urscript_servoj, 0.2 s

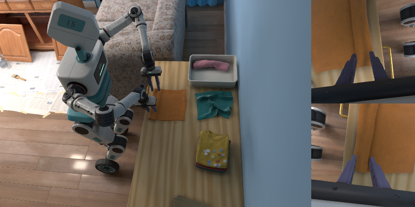R joints 111 34 -124 114 -86 48 -15, 433 -86 57, 13 24 -96, 99 -1 13, 36. L joints 111 35 -123 115 -86 49 -15, 432 91 57, 13 -24 -96, -99 -1 -13, 36. Torso joints 304. Base. Camera 768 -1082 1493, -18 58 -79, 98 14 -11
servoj([1.9454, 0.5940, -2.1600, 1.9965, -1.4966, 0.8446, -0.2640]) # right
rq_move(183) # right
servoj([1.9361, 0.6174, -2.1517, 2.0030, -1.5008, 0.8555, -0.2700]) # left
rq_move(183) # left
set_torso([0.304])
set_base([0.000, 0.000, 0.0000])

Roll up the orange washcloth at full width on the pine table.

servoj([1.9849, 0.5936, -2.2115, 2.1631, -1.8160, 0.8186, 0.0331]) # right
servoj([1.9723, 0.6152, -2.2002, 2.1678, -1.8170, 0.8350, 0.0228]) # left
